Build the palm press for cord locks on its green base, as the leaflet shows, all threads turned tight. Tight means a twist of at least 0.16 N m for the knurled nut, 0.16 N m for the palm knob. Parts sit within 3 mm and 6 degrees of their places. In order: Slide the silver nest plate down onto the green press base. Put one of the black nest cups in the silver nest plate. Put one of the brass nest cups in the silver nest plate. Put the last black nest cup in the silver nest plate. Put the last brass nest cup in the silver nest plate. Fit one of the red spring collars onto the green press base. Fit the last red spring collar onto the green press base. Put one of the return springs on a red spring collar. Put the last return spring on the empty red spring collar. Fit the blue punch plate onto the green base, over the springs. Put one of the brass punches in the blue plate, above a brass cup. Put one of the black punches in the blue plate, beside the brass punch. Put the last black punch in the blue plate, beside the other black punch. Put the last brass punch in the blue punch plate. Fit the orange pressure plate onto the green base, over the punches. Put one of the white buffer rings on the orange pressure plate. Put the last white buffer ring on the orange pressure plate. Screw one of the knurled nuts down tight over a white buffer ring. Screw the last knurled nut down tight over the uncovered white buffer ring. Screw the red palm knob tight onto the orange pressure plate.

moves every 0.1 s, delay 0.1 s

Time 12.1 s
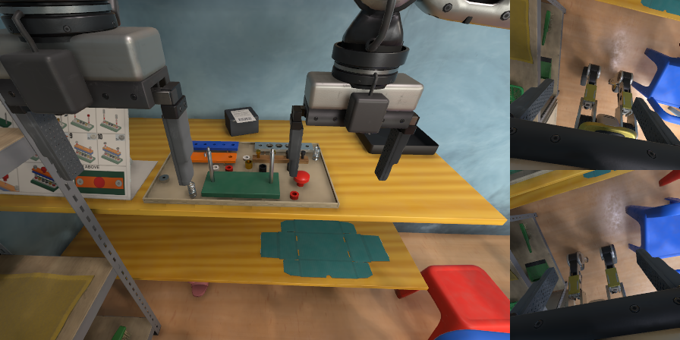C537 R530551315500600500600500493110e595506285 L468539298500600500600500494110e400497281 E504537

hold
L509506499
L523515498
L532522498
L534523498
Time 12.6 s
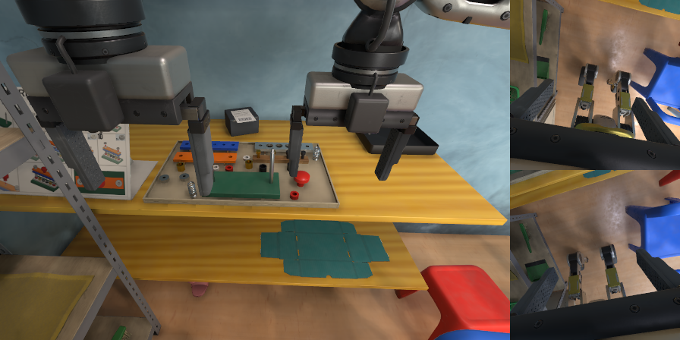C537 R530551315500600500600500493110e595506285 L475543297499600500600500494110e403496283 E504537

L525516498
L511507499
hold
hold
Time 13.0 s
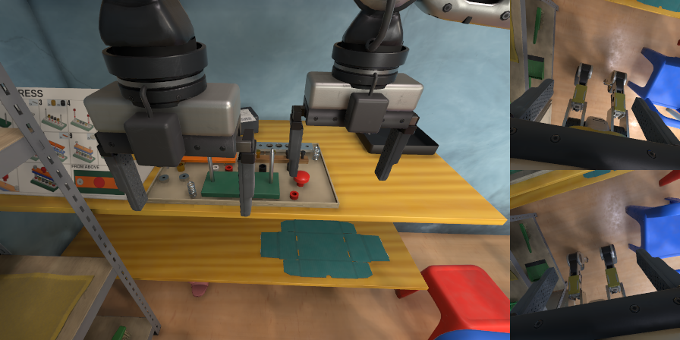C537 R530551315500600500600500493110e595506285 L483549297499600500600501494110e412496289 E504537

hold
R500497500 L500497500e500495498
R500490500e500490500 L500490500e500488498
R500482500e500483500 L500482500e500482499
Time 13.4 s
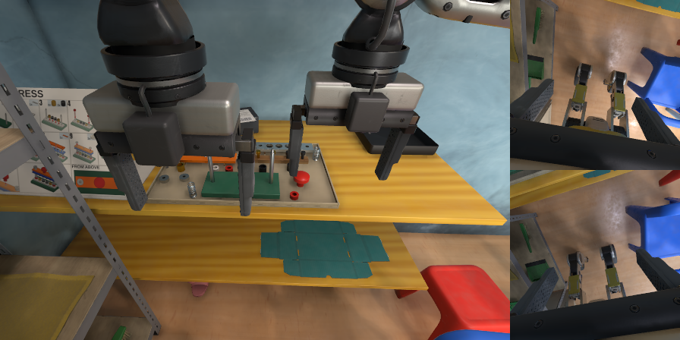C537 R530551315500600500600500493110e595507285 L483548297500600500600500494110e412496289 E504537

R500478500e500479500 L500477500e500479500
R500477500e500478500 L500476500e500478500
R500479500e500479500 L500479500e500479500
R500485500e500482500 L500485500e500482501
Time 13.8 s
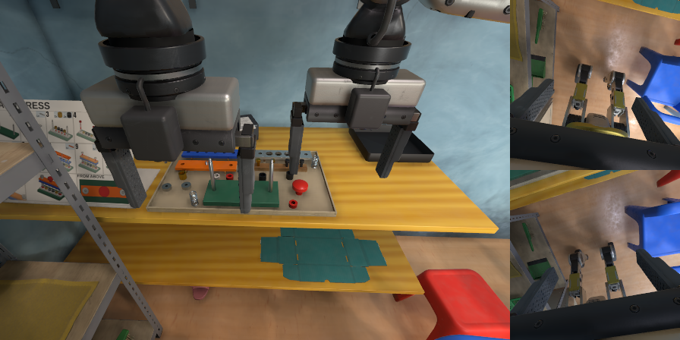C537 R530550315500600500600500493110e595507285 L483547297500600500600500494110e412496289 E504537

R500494500 Le500491501
hold
hold
hold
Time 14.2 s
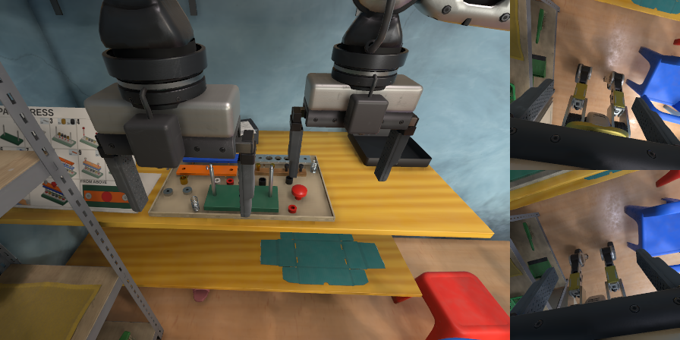C537 R530552315500600500600500493110e595506285 L483549297500600500600500494110e412495289 E504537

hold
B500500499
B502500492
B505500479
R501500500 B508500464
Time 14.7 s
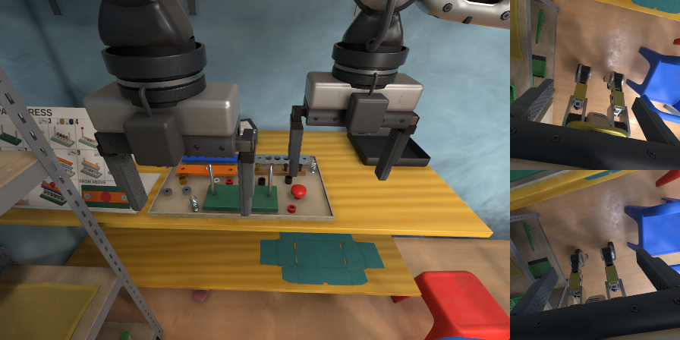C537 R530551315500600500600500493110e595506286 L483548297500600500600500494110e412495289 E504537

L501500501 B510499451
B513499441
R501500500 L501500500 B515499434
L501500500 B515499430
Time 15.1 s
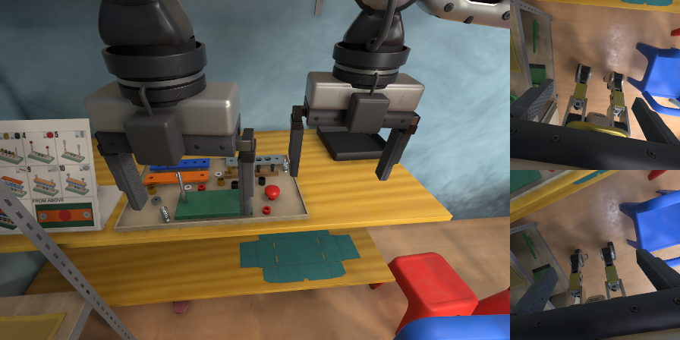C537 R530551315500600500600500493110e595506285 L483548297500600500600500494110e412495289 E504537

L501500500 B515499429
B514499433
B513499440
B511500449
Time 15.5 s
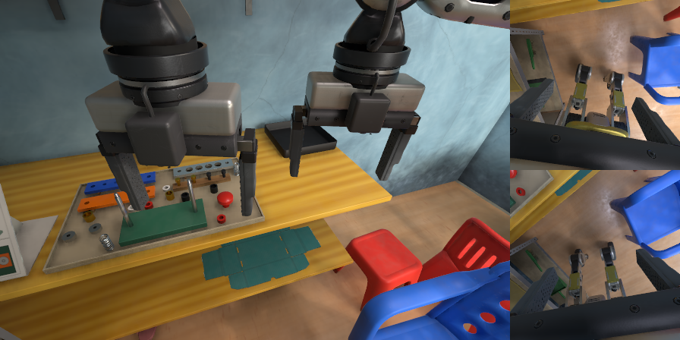C537 R530551315500600500600500493110e595506285 L484548297500600500600500494110e412495289 E504537

B508500461
B505500476
L499500499 B503500490
R499500500 B509500498
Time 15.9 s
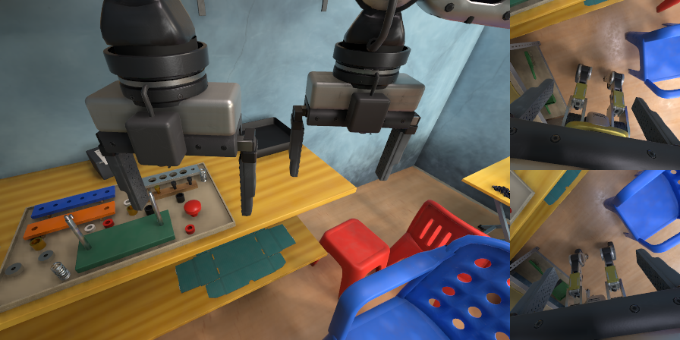C537 R530551315500600500600500493110e595506285 L484548297499600500600501494110e412495289 E504537

L498500500 B523500500
B538500499
B549500497
B554500497
